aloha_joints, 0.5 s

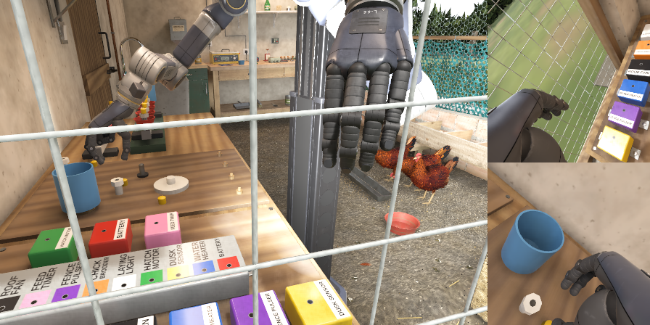R joints 8 46 -72 80 8 -86 74, 526 4 949, -1 -1 -100, 98 -20 0, 38, tips 15 20 124, 24 73 125, 6 73 125, -10 40 66, -21 39 59. L joints 100 45 -48 109 38 -97 10, 322 553 1109, 0 0 -100, -77 -64 0, 96, tips 15 12 123, 21 -106 124, 4 -106 125, -13 -107 122, -28 -104 102. Torso joints 704. Base. Camera 578 801 1221, -43 -82 -38, -88 47 -2
[1.751, 0.787, -0.841, 1.910, 0.666, -1.685, 0.167, 1.00, 0.015, 0.012, 0.123, 0.021, -0.106, 0.124, 0.004, -0.106, 0.125, -0.013, -0.107, 0.122, -0.028, -0.104, 0.102, 0.136, 0.803, -1.255, 1.404, 0.140, -1.500, 1.286, 0.39, 0.015, 0.020, 0.124, 0.024, 0.073, 0.125, 0.006, 0.073, 0.125, -0.010, 0.040, 0.066, -0.021, 0.039, 0.059, 0.704, 0.000, 0.000, 0.000]

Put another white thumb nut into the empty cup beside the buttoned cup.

[1.750, 0.788, -0.840, 1.910, 0.667, -1.686, 0.168, 1.00, 0.015, 0.012, 0.123, 0.021, -0.106, 0.124, 0.004, -0.106, 0.125, -0.013, -0.107, 0.122, -0.028, -0.104, 0.102, 0.067, 0.799, -1.256, 1.320, 0.141, -1.401, 1.268, 0.39, 0.015, 0.020, 0.124, 0.024, 0.073, 0.125, 0.006, 0.073, 0.125, -0.010, 0.041, 0.065, -0.021, 0.039, 0.059, 0.704, 0.000, 0.000, 0.000]
